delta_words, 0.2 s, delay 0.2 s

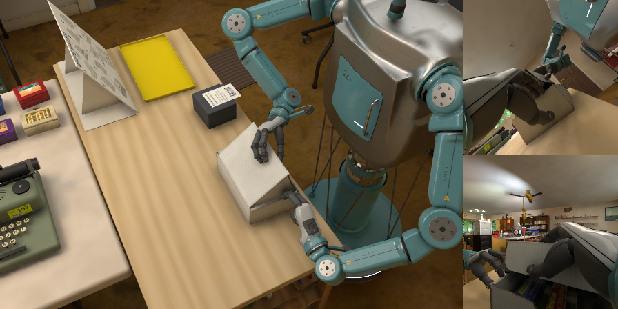R 108 1003 840, 5 48 -88, -75 -56 -35, 45, tips 16 18 125, 21 76 126, 4 80 126. L 164 1082 730, -35 55 76, 23 83 -50, 46, tips 15 -16 124, 21 -75 125, 4 -78 126. Base. Camera 1899, 0 76 65, 100 1 0

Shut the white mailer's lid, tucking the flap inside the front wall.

R down 10 near 1 tipnear 1 tipleft 2 close 1t498501500i500499500m500499500 L down 5 near 1 tipaway 0 close 15t500500500i500505500m500505499 B500500500
